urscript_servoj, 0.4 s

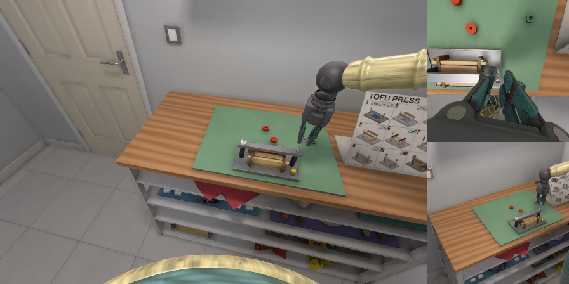R joints 138 50 35 115 -69 -66 -108, 661 -309 163, 1 -1 -100, -43 -90 0, 18. Torso joints 648. Base. Camera 132 4 640, 72 3 -70, 5 -100 0
servoj([2.4124, 0.8653, 0.6054, 2.0140, -1.2029, -1.1468, -1.8852])
rq_move(215)
set_torso([0.648])
set_base([0.000, 0.000, 0.0000])

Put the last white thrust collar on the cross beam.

servoj([2.4001, 0.8617, 0.6183, 2.0570, -1.2172, -1.1333, -1.8332])
rq_move(255)
set_base([0.000, 0.000, -0.0002])
